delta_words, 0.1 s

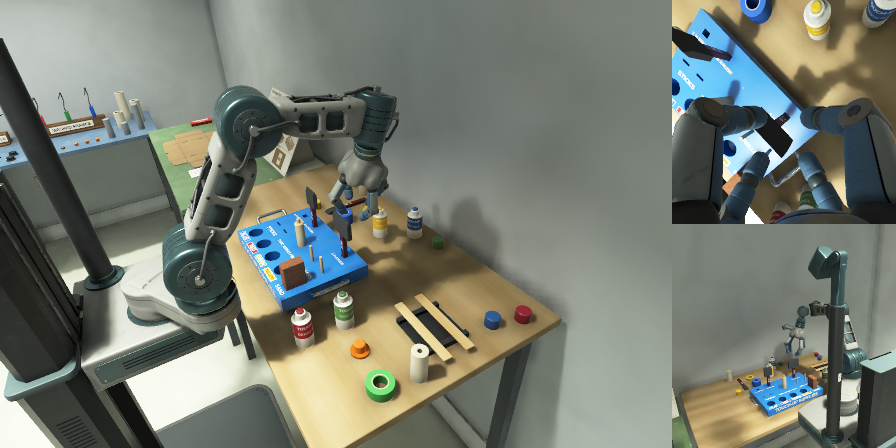R 11 477 841, -18 94 28, 41 33 -85, 53, tips 0 -36 157, 36 0 157, 0 36 157, -36 0 157. Base. Camera 676, -4 53 85, 100 8 0

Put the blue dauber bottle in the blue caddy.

R right 32 down 3 away 27 tipnear 2 ccw 8 tipright 5 open 1t500500500i500500500m500501500r499500500 B500500500
